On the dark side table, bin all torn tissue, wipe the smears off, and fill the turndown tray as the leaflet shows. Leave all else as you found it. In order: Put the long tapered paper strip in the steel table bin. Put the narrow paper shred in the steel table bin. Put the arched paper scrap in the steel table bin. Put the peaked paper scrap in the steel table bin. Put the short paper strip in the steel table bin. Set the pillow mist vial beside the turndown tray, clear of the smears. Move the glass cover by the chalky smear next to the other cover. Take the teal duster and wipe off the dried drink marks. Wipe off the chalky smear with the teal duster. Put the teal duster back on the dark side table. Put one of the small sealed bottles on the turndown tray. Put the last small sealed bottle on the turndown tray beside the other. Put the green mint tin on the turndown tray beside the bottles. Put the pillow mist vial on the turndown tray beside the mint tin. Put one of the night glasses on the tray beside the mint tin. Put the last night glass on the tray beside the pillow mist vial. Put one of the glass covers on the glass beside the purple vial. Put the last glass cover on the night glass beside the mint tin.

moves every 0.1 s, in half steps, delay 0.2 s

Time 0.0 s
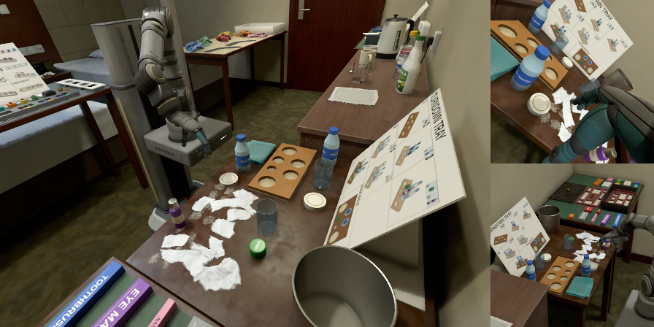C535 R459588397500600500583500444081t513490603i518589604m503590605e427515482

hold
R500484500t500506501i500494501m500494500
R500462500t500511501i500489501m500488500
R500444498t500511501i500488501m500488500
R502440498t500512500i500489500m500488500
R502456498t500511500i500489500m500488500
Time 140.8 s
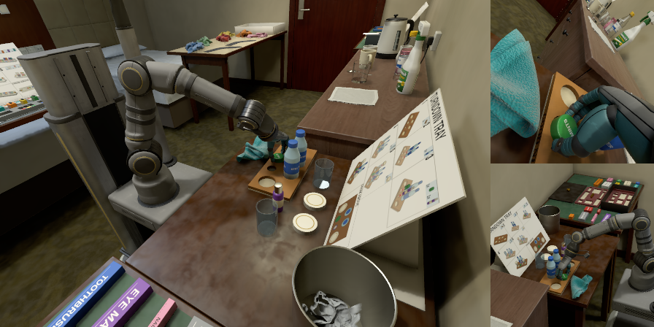C535 R522613417503600498581498559034t512511605i518558606m503557606e429539411

R500452498t500496500i500505500m500505500
R500414498t500492500i500512500m500513500
R500384500t500493500i500511500m500512499
R500360500t500498500
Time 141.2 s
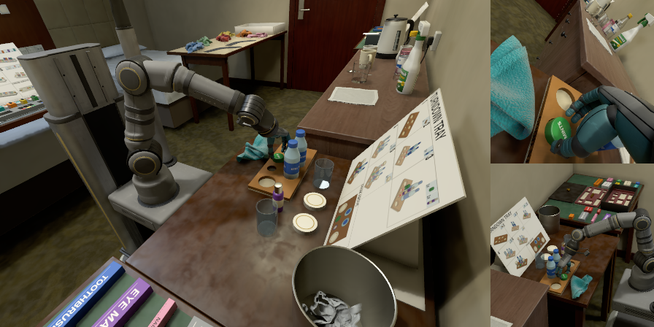C535 R522603417503600499581498559048t512506605i518567606m503567606e426539411

R500352500t500502500
R500348498
R501350496500500500500
R499360482
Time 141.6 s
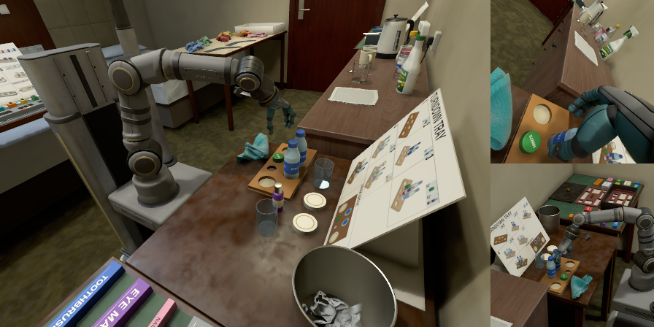C535 R522579417503600498581498559054t512506605i518572606m503572605e424538410

R494378459
R490412422
R487448389502500502500
R485476362
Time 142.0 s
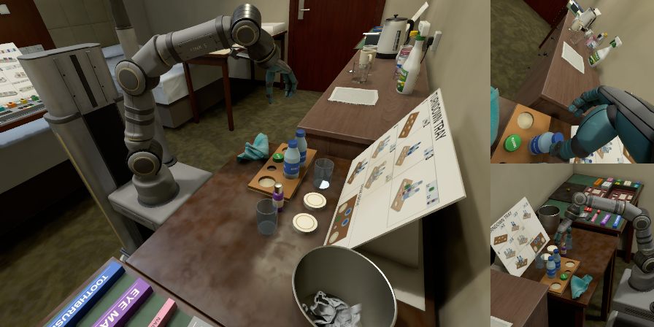C535 R520555408503600498581498559053t512506605i518572606m503572605e429539410

R483492350502500502500
R482502347502500502500
R482508347
R484530368502500502500
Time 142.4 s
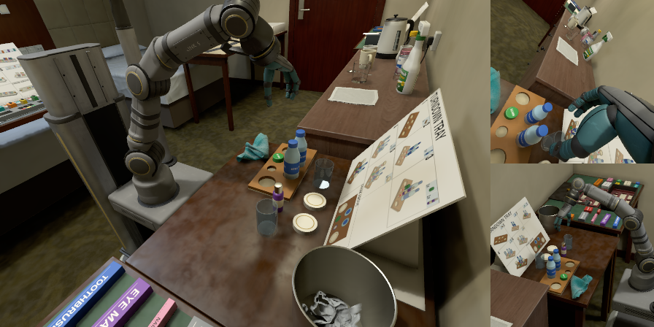C535 R517553385502600499581499559053t512506605i518572606m503572605e438542403

R487558393
R492596432e498500500
R496624463
R498638488
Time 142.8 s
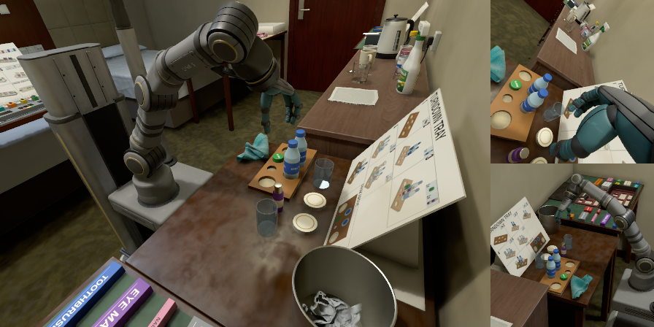C535 R515563365501600500581499559053t512506605i518572606m503572605e442546396

R498636498498502502500
R498614500
R500584500
R500548500
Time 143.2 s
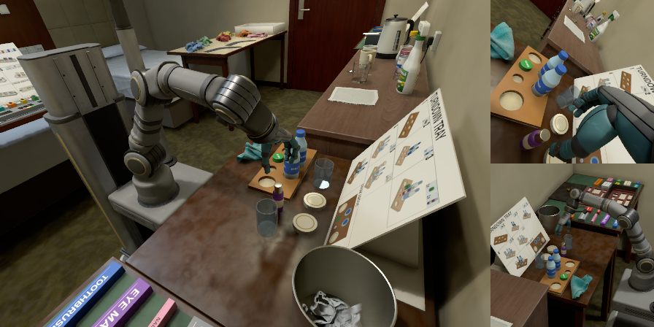C535 R514589363500600500581500558053t512506605i518572606m503572605e439544400

R500520500
hold
hold
hold
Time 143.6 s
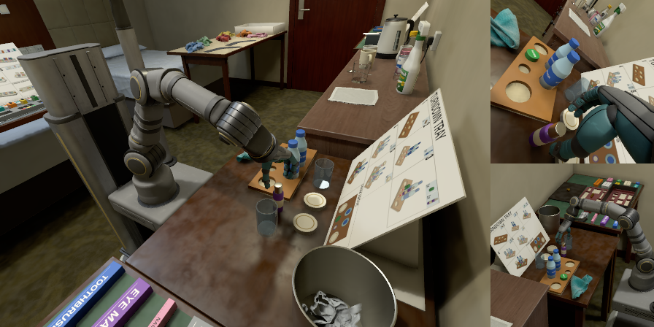C535 R514593363500600500581500558053t512506605i518572606m503572605e439544400

R500512498t500504500i500496500m500496500
R502526498500498500500t500505500m500495500
R502534498i500496500m500495500
R500530500t500504500i500495500m500495500
R500518500t500504500i500495500m500495500
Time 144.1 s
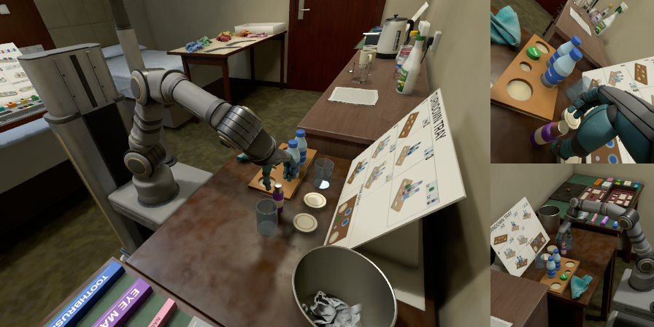C535 R515597363500600500581500559045t513510605i518568606m503568605e440544399

Rt500504500i500495500m500495500
Rt500504500i500494500m500495500
Rt500504500i500494500m500495500
Rt500504500i500494500m500495500
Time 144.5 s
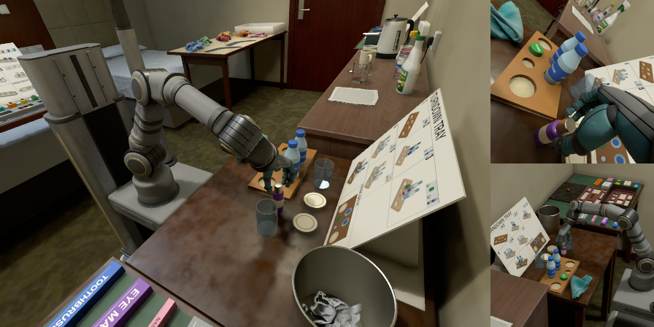C535 R515599363500600500581500559035t513515605i518562606m503562605e440544400

Rt500505500i500494500m500495500
Rt500505500i500494500m500495500
Rt500505500i500494500m500495500
Rt500505500i500493500m500495500
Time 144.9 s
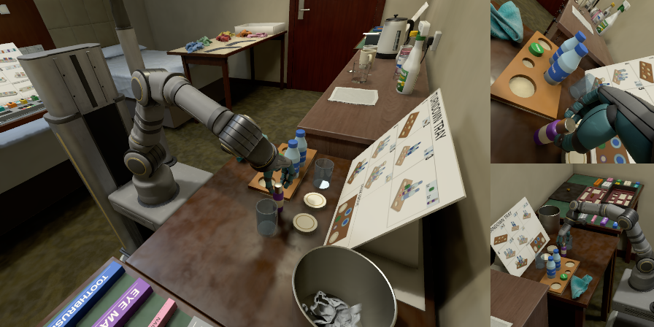C535 R515599363500600500581500559022t513520605i518554606m503555605e440544400

Rt500505500i500493500m500495500
Rt500500499i500499499m500495500
Rm500495500
Rt500506498i500494498m500500499
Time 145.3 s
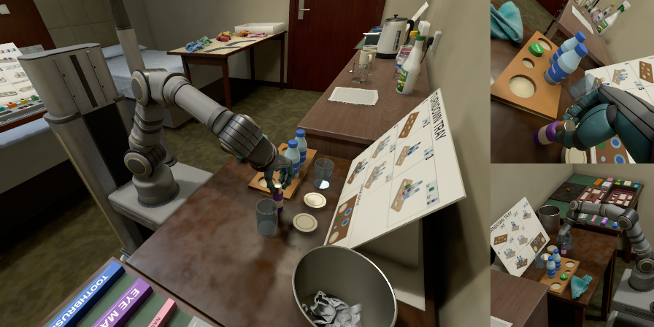C535 R515599363500600500581500559016t513522605i518550606m503550606e440544400

Rt501512498i499491498m500500499
Rt501515498i499490498m501499499
Rt501513498m501497499
hold
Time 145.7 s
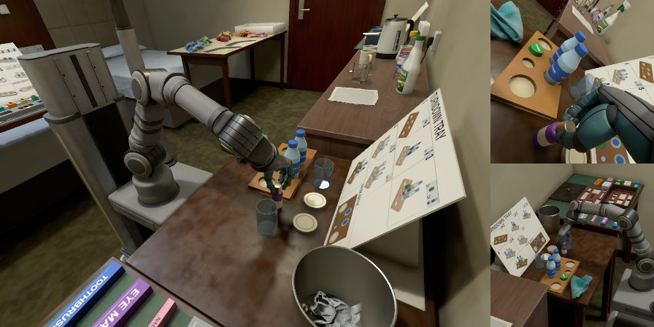C535 R515599363500600500581500559015t512523605i518549606m503550605e440544400

R500498500i499490496m500496498
R500478502t502513496
R500456512
R499446542502500500500
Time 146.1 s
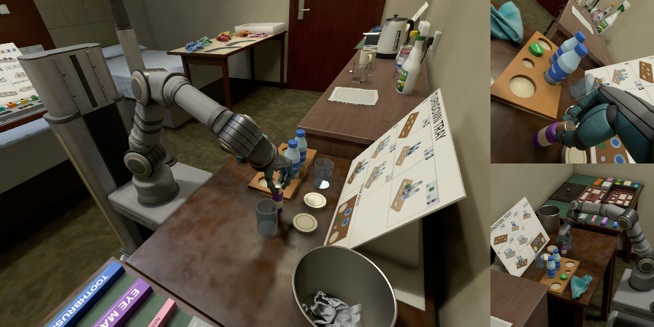C535 R515599363500600500581500559014t512523605i517549606m504550605e440544400

R500450579i500489497
R498456615t503514497
R497456637t503515496i499488496
R496460643t503516495m500496498
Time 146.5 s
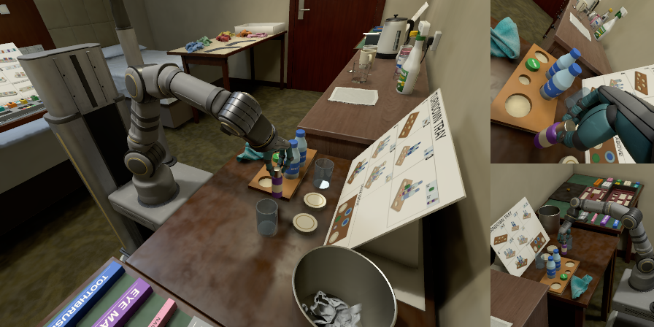C535 R515589379500600500581500559014t512523605i518549606m503550605e433541404

R497470633
R498502603
R499534569i500487495
R498550536
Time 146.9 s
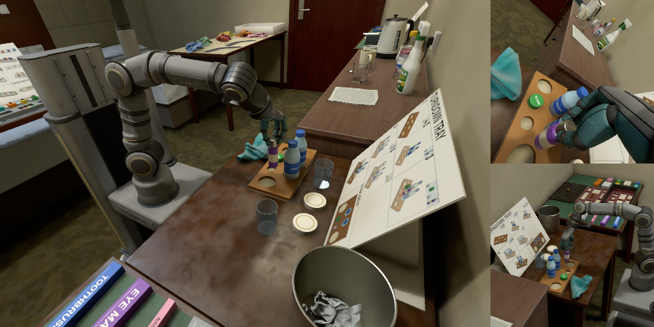C535 R515585400500600500581500559014t512523605i517549606m503550605e421538408

R498548514
R500530502
hold
hold
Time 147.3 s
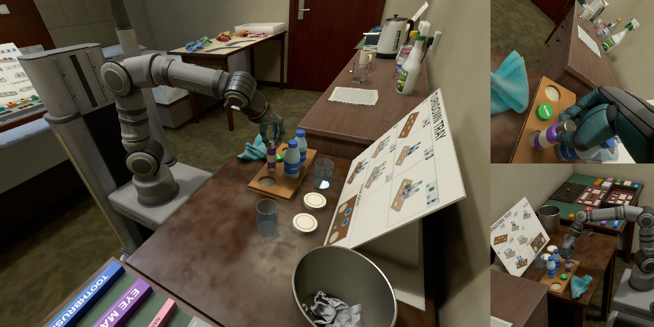C535 R514593404500600500581500559013t512523605i519548606m503550605e420538408

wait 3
R500502500502500500500
R500506500506500501500
R500510500510500502500
R500510500
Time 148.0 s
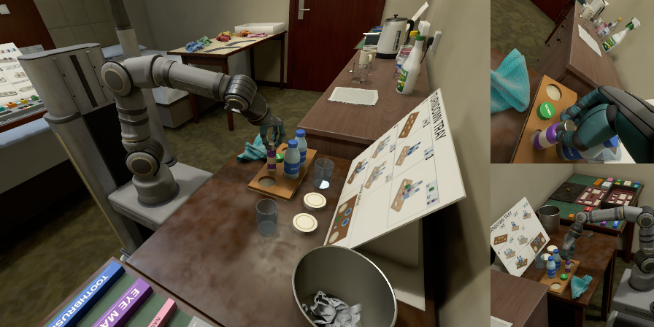C535 R514594405500600502581499559013t512523604i519548606m503550605e421538408

R500512498
R500510498
R500512498
R500510500t504515496i497487495m501496499
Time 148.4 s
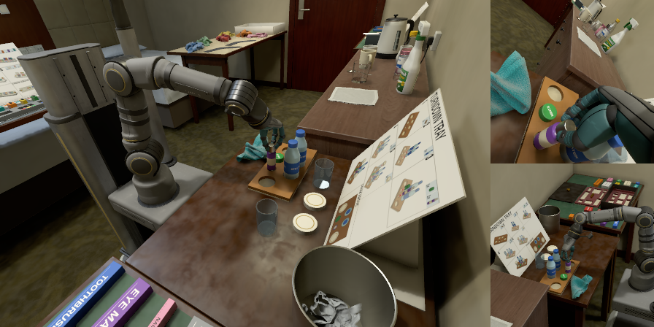C535 R514596405500600505581498559013t512523604i519548606m503550605e422538408

R500512500
R500510498
R500510498
hold
